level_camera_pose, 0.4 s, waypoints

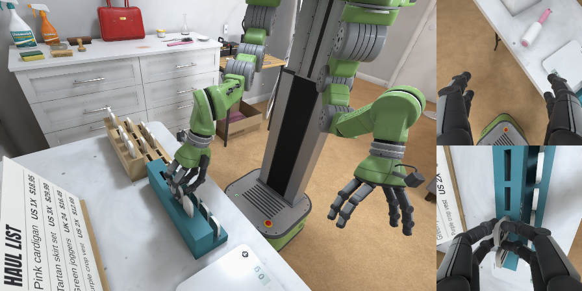R -70 487 443, -25 95 -18, 76 30 57, 3, tips 18 -25 148, 18 -6 134, -18 -7 134, -18 -27 148. L 359 424 309, -8 88 -47, -100 -8 4, 126, tips 18 74 147, 18 -74 147, -18 -74 147, -18 74 147. Base. Camera 611, 3 60 80, 100 -6 0
R483622361475595482576530557003t500500500i500500500m500500500r500500500 L590606327492588453400492504126t500500500i500500500m500500500r500500500 B500500500

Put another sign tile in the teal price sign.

R483622361475595482576531557006t500495499i500499500m500501501r500496500 L590606327492588453400493504126
